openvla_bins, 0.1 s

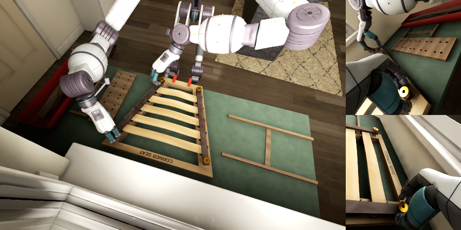R -272 75 755, -5 48 87, 52 76 -39, 33, tips 22 32 153, 34 86 154, 9 85 154. L -60 -201 913, -3 47 88, 75 -58 33, 38, tips 22 -28 153, 34 -86 154, 9 -87 154. Base. Camera 789, 3 -48 -88

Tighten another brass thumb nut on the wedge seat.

127 128 128 128 128 128 56 128 128 128 128 128 128 128 128 128 128 128 128 129 122 117 74 128 125 128 128 131 128 128 131 128 128 128 128
